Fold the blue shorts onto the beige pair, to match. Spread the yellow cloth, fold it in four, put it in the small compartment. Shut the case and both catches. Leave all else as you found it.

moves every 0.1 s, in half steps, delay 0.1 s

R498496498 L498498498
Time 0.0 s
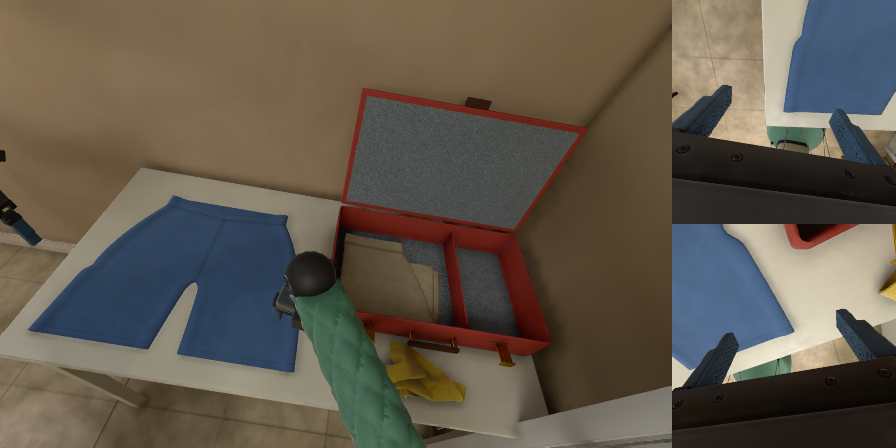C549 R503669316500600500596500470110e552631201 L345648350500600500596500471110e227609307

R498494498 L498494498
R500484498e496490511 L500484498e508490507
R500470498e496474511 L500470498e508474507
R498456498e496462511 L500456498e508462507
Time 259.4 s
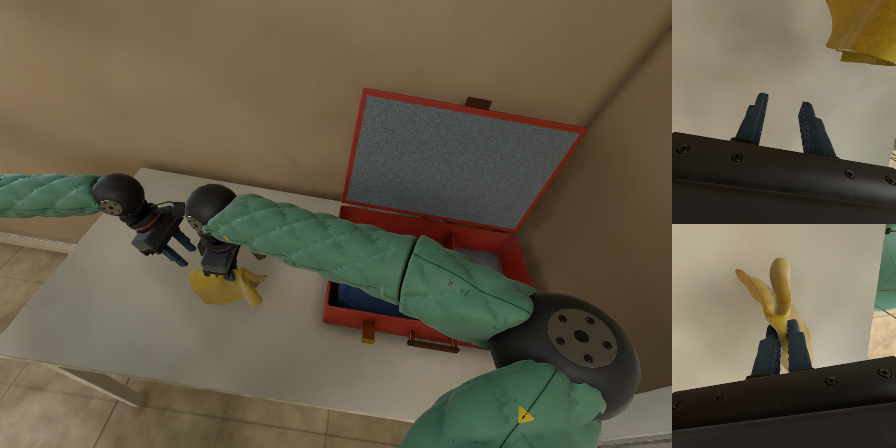C549 R460655338500600500491500400010e564570271 L427672358544590493485499401036e280625337

hold
hold
hold
hold
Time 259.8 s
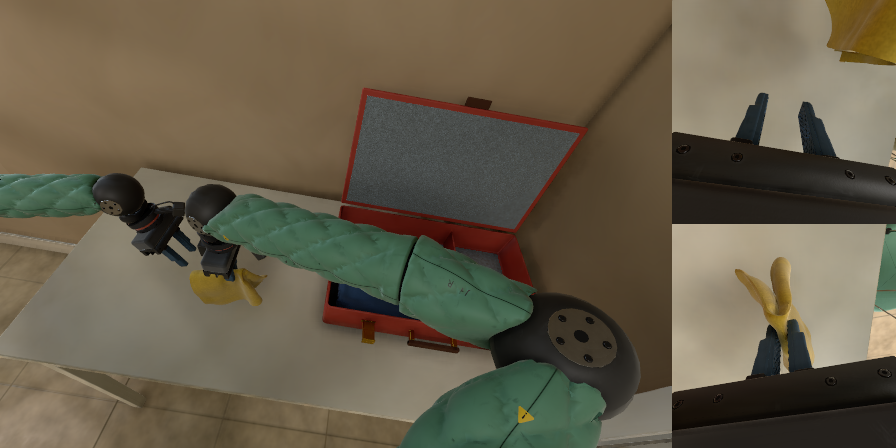C549 R460656338500600500491500400010e564570271 L427672358544590493485499401036e280625337

hold
hold
hold
hold
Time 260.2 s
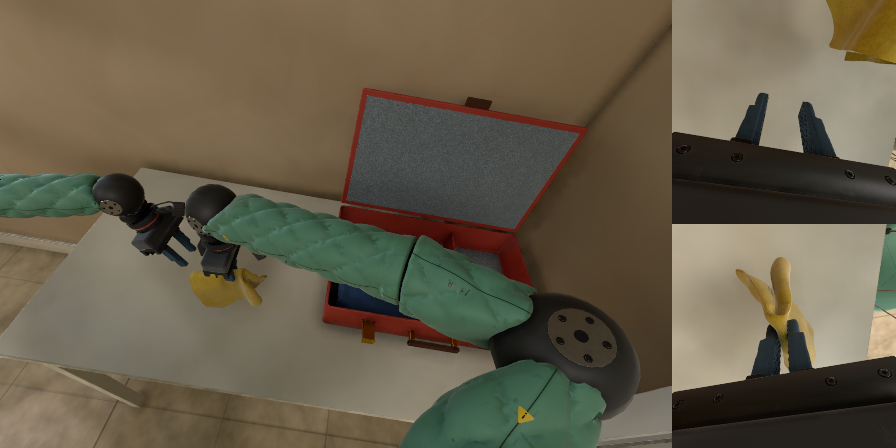C549 R460656338500600500491500400010e564570271 L427672358544590493485499401036e280625337

hold
hold
R516482500 L508490507500500498500
R529466504e511492483 L514480515501500494500
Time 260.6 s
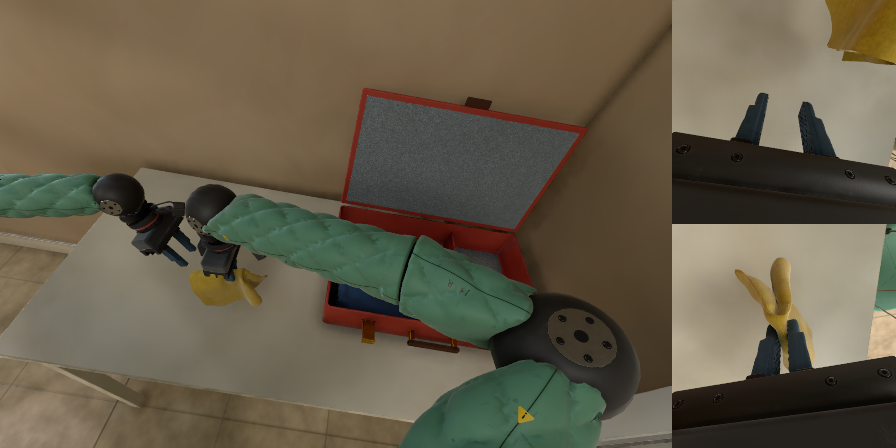C549 R461655338500600500492500400010e564569270 L428672358544589493485499401036e280625338

R538454506e514488479 L519474520500502490500
R541452507498500500500e514490479 L521472522500500490500
R545448510 L522472524498500490500
R551448509 L524472525497500488500
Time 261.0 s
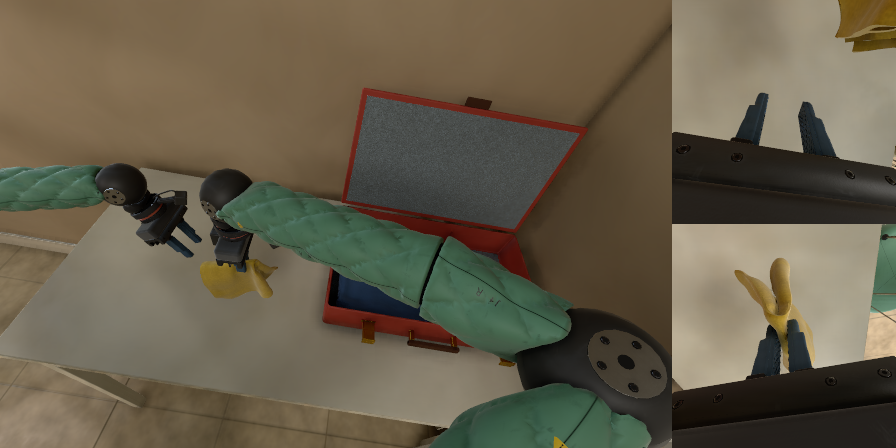C549 R470645340500600500491500400010e568566264 L432667363550586492485500401036e282626338

R554448511 L527468529499500486500
R558450512 L529466528499500486500
R560456513 L529466528499500486500e523504511
R565462514500502500500 L530464532499500484500
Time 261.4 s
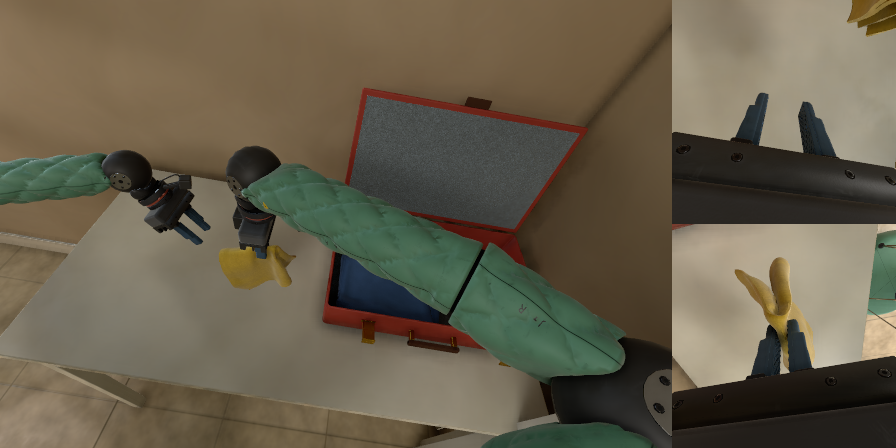C549 R482635343500600500492500400010e573564256 L437660370558581491485500401036e285626340

R567472516 L532462534499500484500
R573482517e514508480 L534464533499500484500
R578488520e514508480 L536462533499500484500
R580490521502500498500 L535462537498500482500
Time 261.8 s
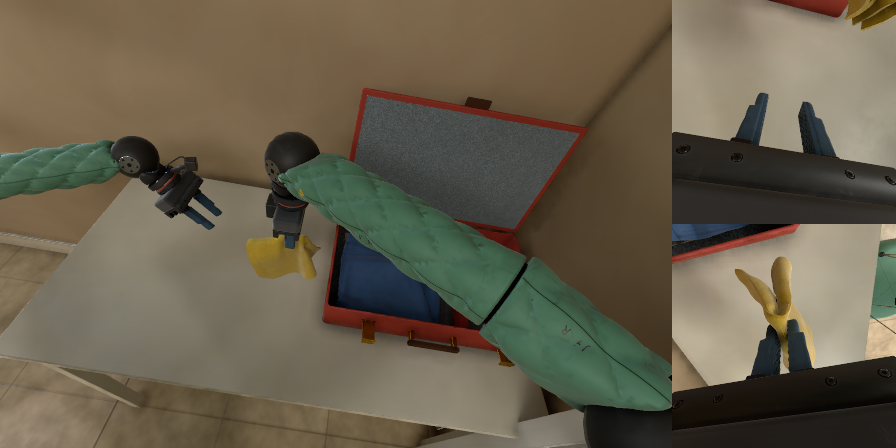C549 R496632347499600500491500400010e577565249 L444653377567574489484500401036e289628342

R583492523503502497500 L537462537498500482500
R587492524 L537462537496498482500
R589492523502500500500 L538462535496498480500
R593492524504500499500e511516485 L541460536496498480500e544520515
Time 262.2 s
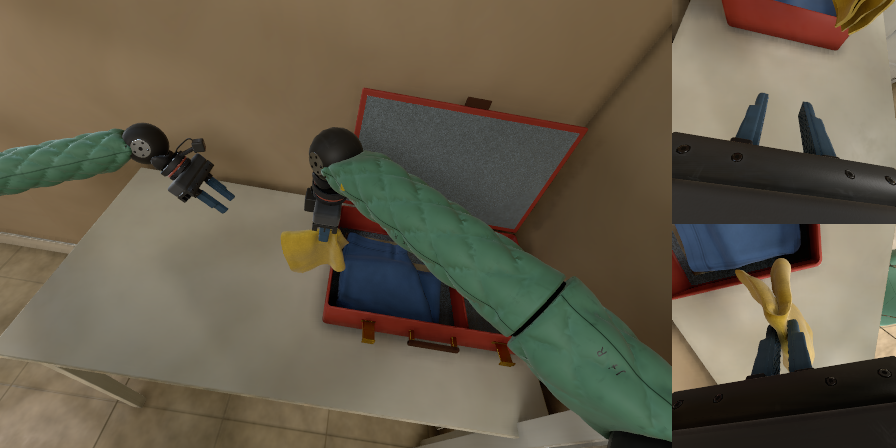C549 R515630353500600502490502401010e581568244 L452646386576564488485499401036e295631344

R592494525e510512490 L541462536496498480500e545518517
R594494526504502499500e507514494 L543458536496498480500
R594494526e506516499 L541464536494496481500
R596494528e504518501 L543462538494496481500
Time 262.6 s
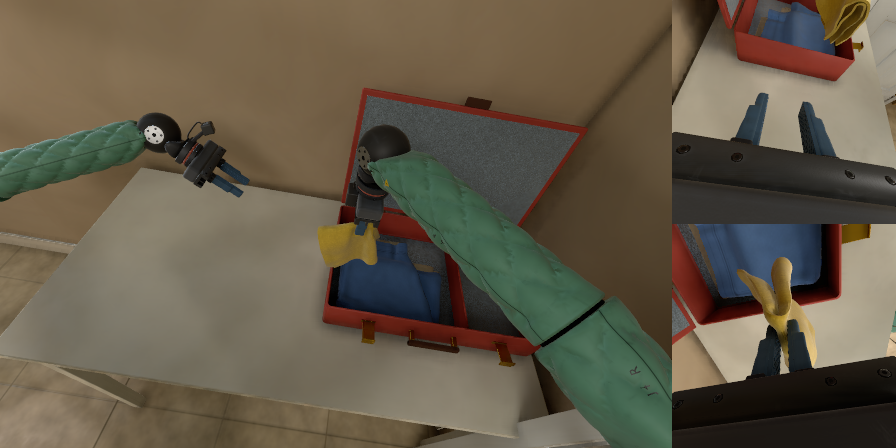C549 R535630358500600504489504401010e584570239 L461638393584553487486497401036e303634347

R594494528504500499500e501516506 L541462538494498481500
R592496525e500516510 L541464536496498480500
R590496525503502497500e499514513 L542466534496498480500
R585496524e496514517 L540466534496496480500
